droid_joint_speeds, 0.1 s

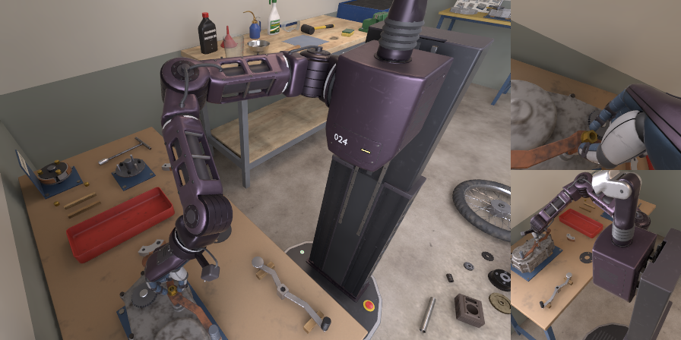R joints 99 23 -120 95 -122 72 -63, 569 -90 969, 2 6 -100, 84 -54 -2, 8, tips 13 25 105, 13 54 105, 6 37 54, -8 33 49, -18 33 45. Torso joints 724. Base. Camera 614 199 1490, -52 -54 -66, -72 70 -1

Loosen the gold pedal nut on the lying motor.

[0.20, -0.89, -0.65, -1.14, 1.67, 0.34, 1.13, 0.89, -0.001, 0.026, 0.000, 0.008, -0.016, 0.000, 0.000, -0.001, 0.027, -0.005, 0.000, 0.022, 0.000, 0.000, 0.021, 0.001, 0.000, 0.000, 0.00]
